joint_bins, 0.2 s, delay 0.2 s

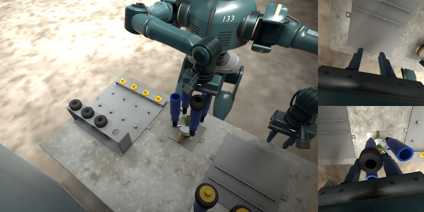R joints 108 -1 -94 75 -71 91 -110, 438 78 1034, -1 -1 -100, 8 -100 0, 49. L joints 101 74 -99 108 -87 90 -147, 416 367 950, 1 0 -100, -4 -100 0, 40. Torso joints 363. Base. Camera 868 186 1537, -54 -34 -77, -48 88 -5

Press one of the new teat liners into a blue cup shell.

125 129 126 130 125 124 129 85 128 127 128 127 128 128 128 93 128 128 128 128
